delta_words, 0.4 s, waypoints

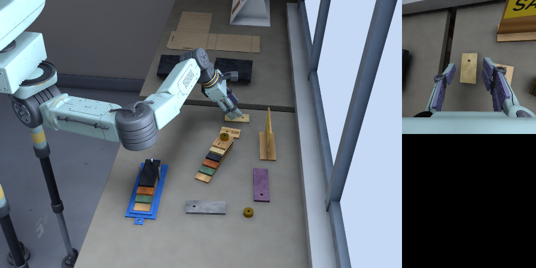R 127 907 1312, 56 81 19, 0 23 -97, 58. Base. Camera 971, 1 62 79, 100 -2 0

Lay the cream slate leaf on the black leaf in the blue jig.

R right 27 down 15 away 10 tipnear 9 tipleft 26 B500500500
